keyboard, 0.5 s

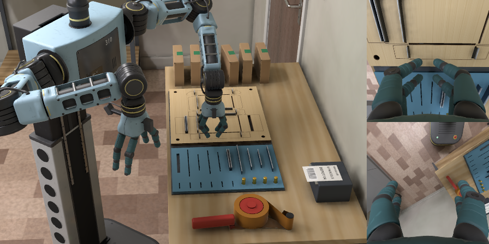R -134 887 1127, 0 100 0, 53 0 85, 112, tips 19 -66 131, 19 66 131, -19 66 131, -19 -66 131. L 88 1197 1649, 0 100 1, 100 0 4, 20, tips 19 18 131, 19 -18 131, -19 -18 131, -19 18 131. Base. Camera 2056, -1 57 82, 100 2 0

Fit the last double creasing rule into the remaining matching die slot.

L> d40 f3 s82
